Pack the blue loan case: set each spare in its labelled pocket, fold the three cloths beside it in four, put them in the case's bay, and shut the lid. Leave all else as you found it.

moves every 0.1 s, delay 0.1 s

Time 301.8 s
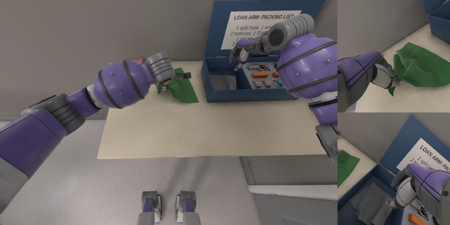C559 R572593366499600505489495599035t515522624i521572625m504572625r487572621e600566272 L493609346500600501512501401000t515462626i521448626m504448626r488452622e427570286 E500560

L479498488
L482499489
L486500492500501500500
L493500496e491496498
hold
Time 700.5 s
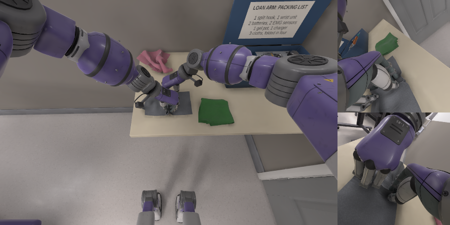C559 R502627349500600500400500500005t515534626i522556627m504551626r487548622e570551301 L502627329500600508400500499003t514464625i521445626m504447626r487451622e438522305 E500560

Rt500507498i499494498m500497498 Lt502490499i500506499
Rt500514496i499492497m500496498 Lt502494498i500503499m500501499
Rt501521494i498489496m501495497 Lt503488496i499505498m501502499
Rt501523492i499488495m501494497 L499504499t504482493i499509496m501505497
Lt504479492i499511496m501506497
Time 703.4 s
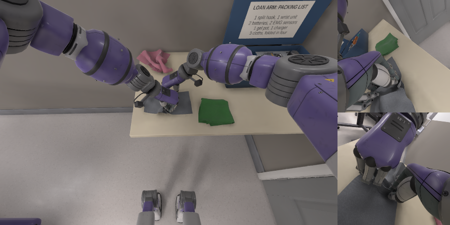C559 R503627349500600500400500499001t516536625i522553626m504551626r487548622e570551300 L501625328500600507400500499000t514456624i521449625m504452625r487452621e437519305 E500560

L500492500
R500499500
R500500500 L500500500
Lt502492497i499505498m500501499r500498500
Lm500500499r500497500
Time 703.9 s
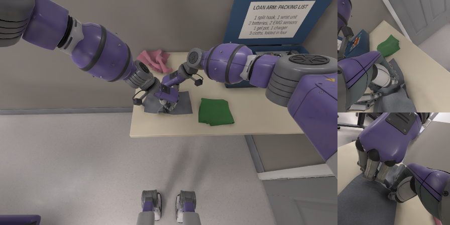C559 R503627349500600500400500499001t516536625i522553626m504551626r487548622e570551300 L501623328500600507400500499000t514456624i521449625m504452625r487452621e437517304 E500560

hold
R500500500 Lt501496498i500502499m500498499r500495501
L500499500t501508500i501492501m500493500r500492500
R500499500 L500497500t501518500i501484501m499482501r500482501
R500498500 L500496500t501519500i501482500m499478502
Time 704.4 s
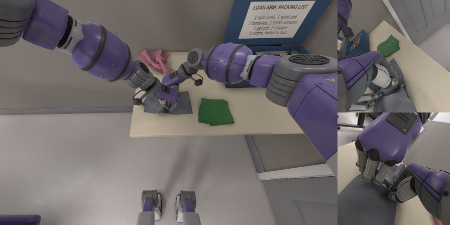C559 R502626349500600500400500499001t516536625i522553626m504551626r487548622e570550300 L501622328500600507400500499005t515462624i522442626m504443625r487442622e437516304 E500560

R500497500 L501496500t500517500i500485499m500485500r500490500
R500497500 L501496500i499492499r500493499
R500497500 L500496499
R499497500 L500496500t500501501i499500500r500496500
R499497500 L500495500
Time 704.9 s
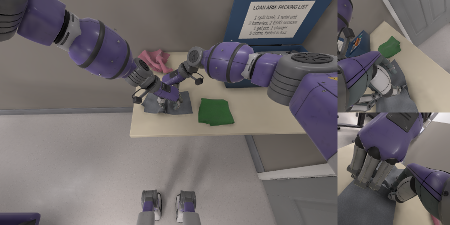C559 R502625349500600500400500499001t516536625i522553626m504551626r487548622e571550300 L501620328500600507400500499036t515479624i521427625m504428625r487428621e437514304 E500560

R500498500 L500495500
R500498500 L500497500
L500498500
hold
R500500500 L500499500
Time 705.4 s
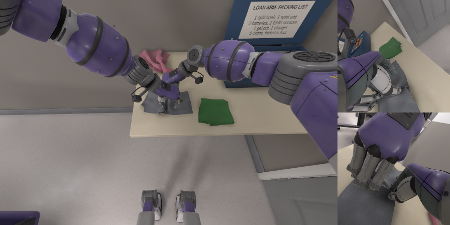C559 R502624349500600500400500499001t516536625i522553626m504551626r487548622e571549301 L501618328500600507400500499035t515478625i521428625m504428625r487427622e437513304 E500560

hold
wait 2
L498501501t500505500i500494500m500495500r500495500
R500501499 L495501501t500511500i500489500m500489500r500489500
R500502499 L492502501t500512500i500489500m500489500r500489500e492504499
R500502500 L491502501e492504499
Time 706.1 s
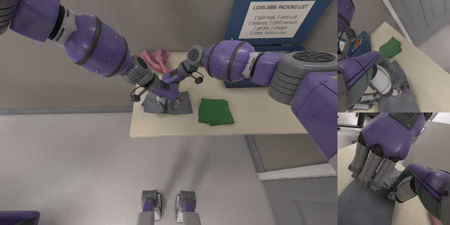C559 R502624349500600500400500499001t516536625i522553626m504551626r487548622e571549301 L500618328500600507400500500053t515487625i521419625m504419625r487418622e436513304 E500560

R500502500 L491503501e492505499
R500503500 L492504502e493505499
R500504500 L494505501
R500503500 L496505501
R500502500 L498506500
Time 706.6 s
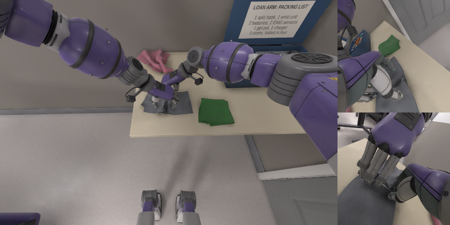C559 R502625349500600500400500499001t516536625i522553626m504551626r487548622e570550300 L496620329500600507400500499060t515491625i521416625m504416625r487415622e432515303 E500560

R501503500 L499507500
R500503501 L500508500
R500503501 L500509500
R500503500 L500510500
L500510500
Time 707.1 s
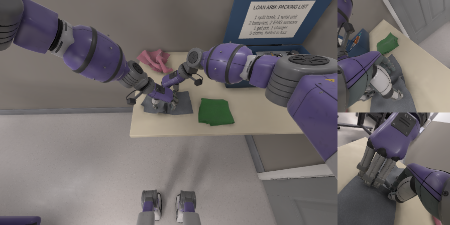C559 R502627349500600500400500499001t516536625i522553626m504551626r487548622e570551300 L496625329500600507400500499060t515491625i521416625m504416625r487415622e433519304 E500560

R500502500 L500508500
R500502500 L500506500
hold
hold
Li500499500
Lt501499500
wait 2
L500502500t501499499
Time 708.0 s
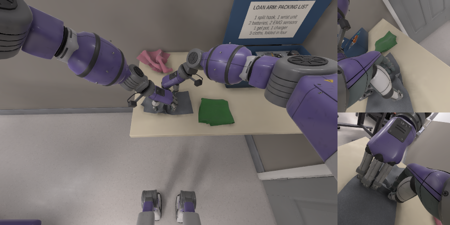C559 R502627349500600500400500499001t516536625i522553626m504551626r487548622e570551300 L496627329500600507400500499059t515490624i521416625m504416625r487415622e433522304 E500560

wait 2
Li501499500
hold
Lt500500501
L500501500
hold
Lt500501500
hold
Lt500504500i500496500m500497500r500497500
L499502500t500510500i500490500m500491500r500492500
L498502500t500515499i500484499m500488500r500488500
L497501500t501515499i500485499
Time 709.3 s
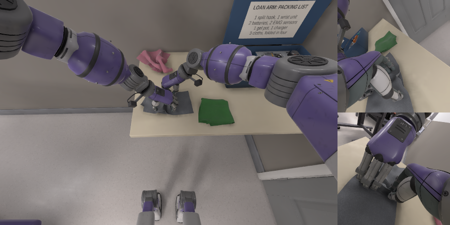C559 R502627349500600500400500499001t516536625i522553626m504551626r487548622e570551300 L495627329500600507400500499070t515496625i521410625m504410625r487410622e432522304 E500560

L497501500t501512499i500489499
L497501501t501507499
L497502501
L497502500t500494501i500505501m500502500r500504500
L497501500t500485502i499510502m500504500r500505500
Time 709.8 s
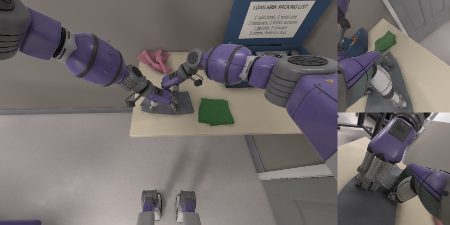C559 R502627349500600500400500499001t516536625i522553626m504551626r487548622e570551300 L494627329500600507400500500094t515509623i521396624m504403625r487403622e431522303 E500560

L496502500t500479503i499514503m500506500
L497502500t501481502i500512502m500505500r500503500
L498502500t501490501i500507501r500502500
Lt501499499i500502499m500501500r500502500
Lt500503499i500500499r500503500
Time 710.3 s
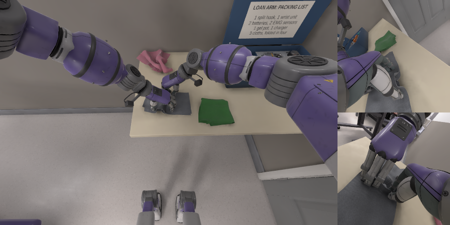C559 R502627349500600500400500499001t516536625i522553626m504551626r487548622e570551300 L493627329500600507400500499066t515491626i521409627m504410625r487409622e431521303 E500560

Lt500504499m500501500r500503500
Lt501503500i500502500m500502500r500505500
hold
Lt501502500i500501500m500502500
hold
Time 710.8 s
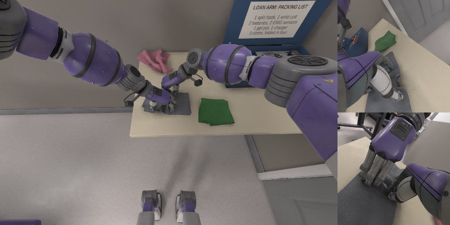C559 R502627349500600500400500499001t516536625i522553626m504551626r487548622e570551300 L493627329500600507400500500069t515494625i521409626m504411625r487414622e430522303 E500560

hold
L500500500t500502500
L500498500
L499496500
L499492499
L500488499t500507499i501495499m500492500r500488500
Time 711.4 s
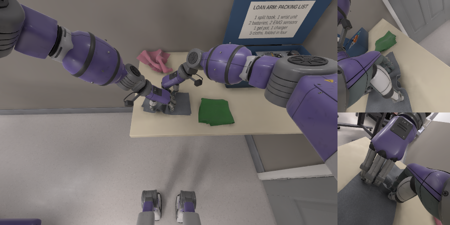C559 R502627349500600500400500499001t516536625i522553626m504551626r487548622e570551300 L493626329500600507400500499070t515496625i520409626m504412625r487415622e430520303 E500560

L501486499
L501486499i500495500m500493500
L501488499
L501492500
L500496500500500501500
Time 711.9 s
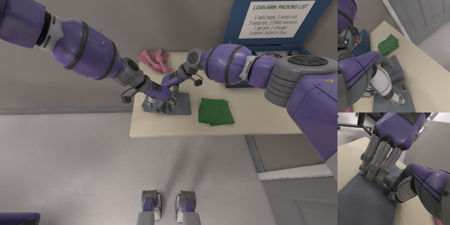C559 R502627349500600500400500499001t516536625i522553626m504551626r487548622e570551300 L493619328500600507400500499084t514503624i521403625m504404625r487403622e430514302 E500560

L500499500
hold
hold
Rt501520493i498488495m501493497
Rt500510496i499497498m500502499r499508501
Rt499490499i499513500m500518501r499524502
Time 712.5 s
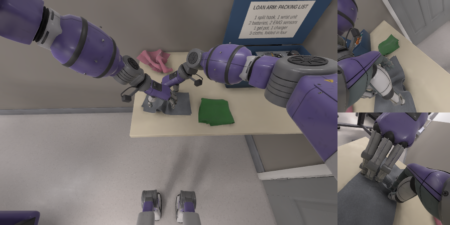C559 R502627349500600500400500499001t516537625i521553626m504551626r487549622e570551300 L493619328499600507400499499084t515503624i521403626m504404625r487403622e431513302 E500560

Rt499476500i500526500m500530501r500528501
Rt499472500i500529499m500525499r500525499
Rt500481500i500524498m501518498r502513498
Rt500493499i499515497m501514497r501508498
Ri499507499
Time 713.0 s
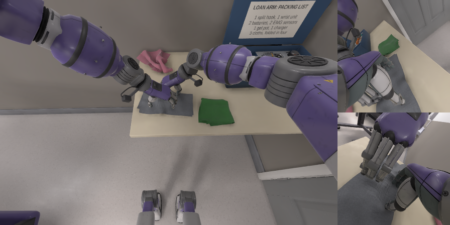C559 R502627349500600500400500499058t515512624i521586624m504583624r487581622e570551300 L493619328499600507400499499084t515503624i521403626m504404625r487403622e431513302 E500560

Ri500498501m500501501
Ri501494501m499496501
Rt500503500i501496501m499500501r500499500
R500501500t501508500i500496500m500501500r500498500
R500502500t501512499i500496500m500501500
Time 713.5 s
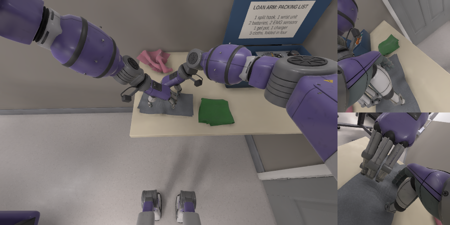C559 R502627349500600500400500499056t515514624i521584625m504586625r487582621e570551300 L493619328499600507400499499084t515503624i521403626m504404625r487403622e431513302 E500560

R500502500t501509499m500499500r500498500
R500503500t500504500r500498500
Rm500498501r500497500
R501502499t500499501r500497500
hold
Rm500499500r500498500
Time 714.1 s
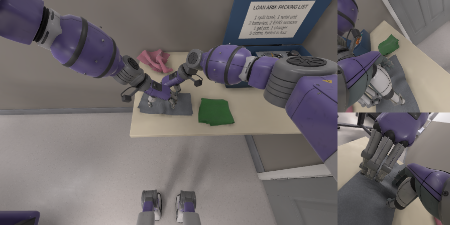C559 R502627349500600500400500499046t515521624i521580625m504584625r487578621e570551300 L493619328499600507400499499084t515503624i521403626m504404625r487403622e431513302 E500560

hold
Rt500498500
hold
R501502500
hold
hold
hold
hold
R501503500
hold
R501502500
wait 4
Rt500497501i500501501m500501501r500501500
Rt500490501i500505501m500504501r500507501
Rt500484500i500510500m500508500r500514500
Rt500483500i500511500m500508500r500514500
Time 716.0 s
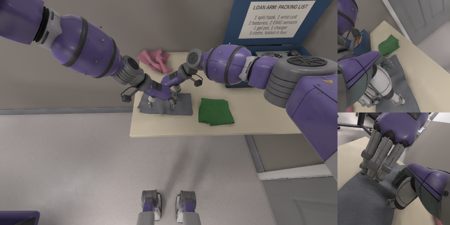C559 R502627349500600500400500499052t515516625i521583626m504585626r487581622e570551300 L493619328499600507400499499084t515503624i521403626m504404625r487403622e431513302 E500560

Rt500485500i500509500m500507500
Rt500489499i500505500m500506500r500504500
Rt500492499
Ri500502499m500505500
R501502499t499500500
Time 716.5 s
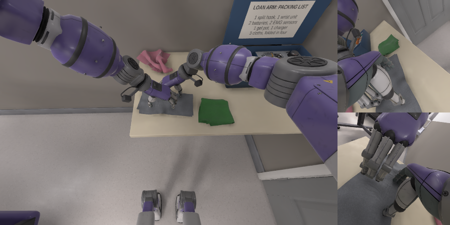C559 R502627349500600500400500499080t515497624i521593626m504592625r487593622e570552300 L493619328499600507400499499084t515503624i521403626m504404625r487403622e431513302 E500560

Rt500503501m500501501r500499500
R501503500t500509501i500497501m500497501r500495500
R501503500t501512501i500494501m500495500
R502503500499500499500t500512501i500494501
Ri500495500m500496500r500498500
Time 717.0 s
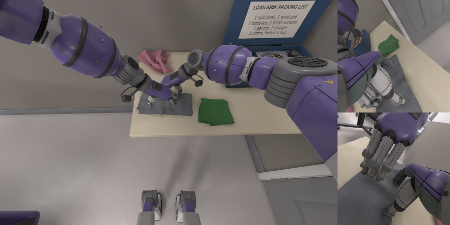C559 R503627349500600500400500499072t515503625i521590626m504591625r487588622e570552300 L493619328499600507400499499084t515503624i521403626m504404625r487403622e431513302 E500560

R501503499t500505500m500497500r500497500
R501502499t500502500i500499500
Rt500500499r500497500
R502503500i500499500r500497500
Ri500499500
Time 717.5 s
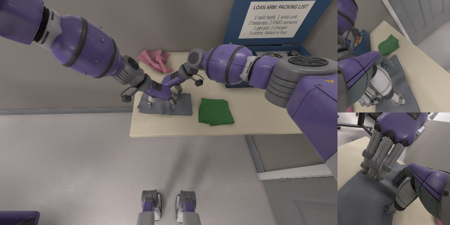C559 R503627349500600500400500499065t515507625i521588626m504588625r488585622e570551300 L493619328499600507400499499084t515503624i521403626m504404625r487403622e431513302 E500560

Rm500498501r500498500
Ri500498500r500498500
hold
Rm500498500
Rr500499500
Rm500498500
hold
Rm500498500
Rr500499500
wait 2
R501499500500501500500 L503502501500501499500t500493500i500505500m500506500r500505500
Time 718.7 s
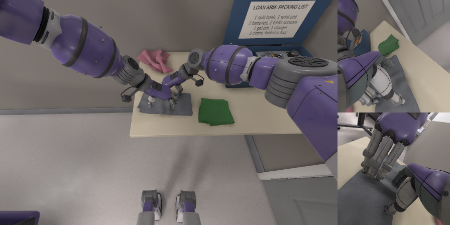C559 R503627349500600500400500499063t515508624i521587626m504586625r488580622e570552300 L493619328499600507400499499084t515503624i521403626m504404625r487403622e431513302 E500560

R500496500500503501500 L505504501499503498500t500487500i500511500m500511500r500511500e498511501
R499493500500503501500i500499500 L507506501499503498500t500487500i500511500m500512500r500512500
R498491500500503501500t500501500 L507506501499503498500t500487500i500511500m500512500r500512500
R498492501500503501500t500495500i500505500m500506500r500511500 L507506501499503498500t500495500i500509500m500505500r500505500
R499493501500503501500t500494500i500506500m500508500r500513500 L506505502499503498500t500497500i500504500m500505500r500505500
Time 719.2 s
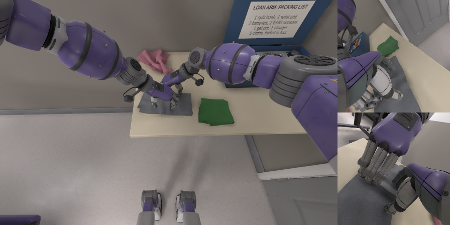C559 R503624349498600500400498504063t515508624i521586626m504585625r488580622e573550300 L496621329503600505400502504054t515487624i521417626m504418625r487417622e431519303 E500560

R499495500500502501500 Lt500501500i501500500m500501500r500504500
L501501500t501495500i500502500m500502500
Ri500501500 Lt500499500m500502500
Lt500496500
Rt500504500i500498500m500497500r500498500 Lt500501500m500501500
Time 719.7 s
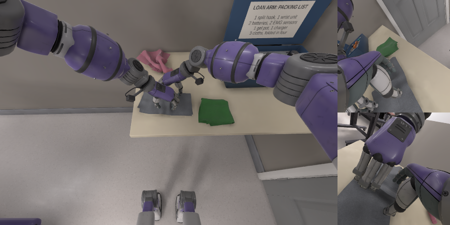C559 R503623349497600500400497506075t515502624i521592626m504593625r488593622e574549300 L497622329504600504400504506047t515484624i521422626m504422625r487422622e431520303 E500560

R499501500t500510500i500492499m500491500r500492500 Lt500500501
Rt500513500i500489500m500488500r500489500 L500501500t500501500
R498501501t500510500i500489500m500489500r500489500 L500502500
R498502501t500505500i500498500m500499500 L500503500
R498503500t500499500i500499500m500499500r500499500 L500503500
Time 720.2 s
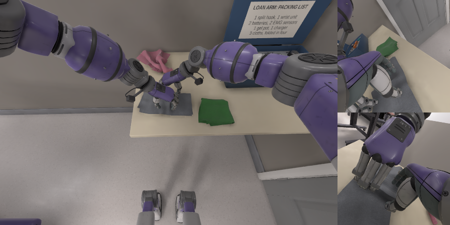C559 R502623350497600500400497506050t515515624i521580625m504580625r488580622e573550300 L497623329504600504400504506047t515484624i521422626m504422625r487422622e431521303 E500560

R498502500t501500500i500498500m500499500r500498500 L500503500
R497502500t501507500i500493500m500496500 L500503500
Rt500502500i500497500 L500503500
R498502501t500506500i500497500 L500502500
Rt499498500i500502500 L500502500
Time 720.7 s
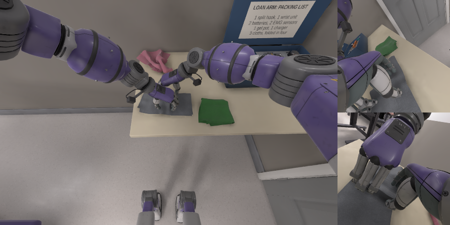C559 R501624350497600500400497506044t515518624i521576625m504578625r488579622e571550300 L497624329504600504400504506047t515484624i521422626m504422625r487422622e432522303 E500560

hold
hold
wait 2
R500502500 L500502500
R500505500 L500504500
R500506499 L500505500
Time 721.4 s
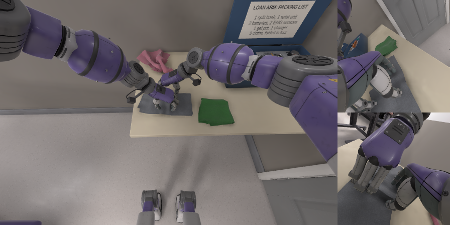C559 R501625350497600500400497506047t515516624i521578625m504578625r488578622e571551300 L497625329504600504400504506047t515484624i521422626m504422625r487422622e432523304 E500560

R500505499 L500505500
hold
L500501500
R500500501
hold
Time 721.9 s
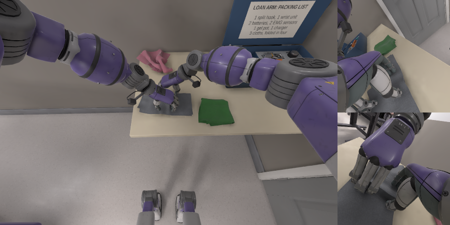C559 R501627350497600500400497506047t515516624i521578625m504578625r488578622e571552300 L497627329504600504400504506047t515484624i521422626m504422625r487422622e432524304 E500560

hold
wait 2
R500502500 L500502500
R500503500 L500503501
R500504500 L501504501
R500505500 L500505500
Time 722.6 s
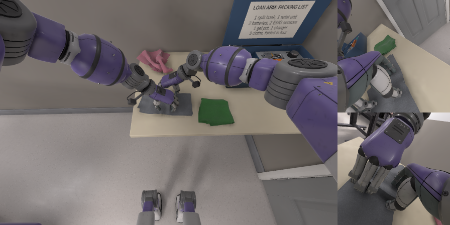C559 R500627350497600500400497506047t515516624i521578625m504578625r488578622e570552300 L497627329504600505400504506047t515485624i521422626m504422625r487422622e432525304 E500560

hold
L500504500
Lt500499501
hold
Li501500500
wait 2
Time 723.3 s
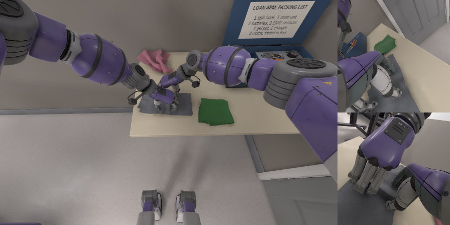C559 R500627350498600500400498506047t515515624i521578625m504578625r488578622e570552300 L498627330503600505400503506047t515485625i521422626m504422625r487422622e433524304 E500560

R500504500500500500500 L500504500500500500500
R500504500500500499500 L500503500500500501500
R500504500500500498500t500501501 L500503500500501501500t500499500i499500500
L500503500500500501500
L500504500500500501500
Rt500501500 Lt500499499
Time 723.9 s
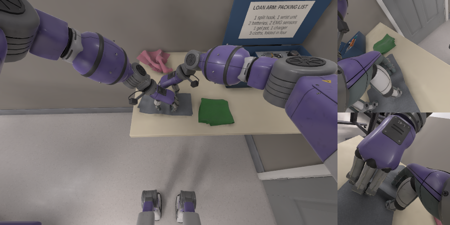C559 R500627350500600500400500506047t515515625i521578625m504578625r488578622e569552300 L498627329501600505400501506047t515484625i521422625m504422625r487422622e434523304 E500560

hold
hold
hold
R501505499499500499500 Li500499500
L499504501500500499500
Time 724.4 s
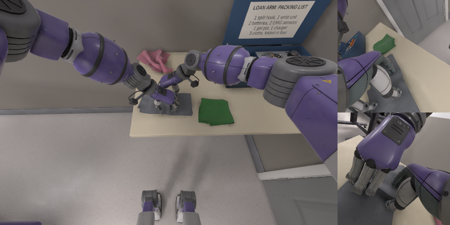C559 R500627350500600500400500506047t515516625i521578625m504578625r488578622e569551301 L498627329501600505400501506046t515484624i521423625m504422625r487422622e434523304 E500560

Rt500501499
Ri500499500m500500501
Lt500500501
L500505500
R501506500m500501501 Lt500501501
